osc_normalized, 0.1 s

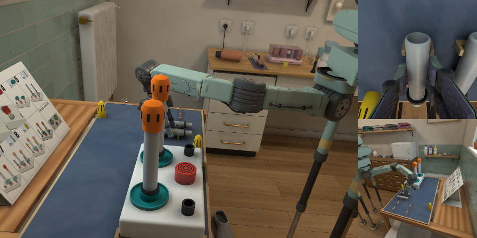R 769 -24 41, -37 0 -93, 0 -100 0, 24. Base. Camera 739 969 603, 0 -89 -46, -100 -4 8

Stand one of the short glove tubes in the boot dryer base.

[-0.022, 0.031, 0.101, 0.004, -0.045, 0.028, 0.69, 0.000, 0.000, 0.000]
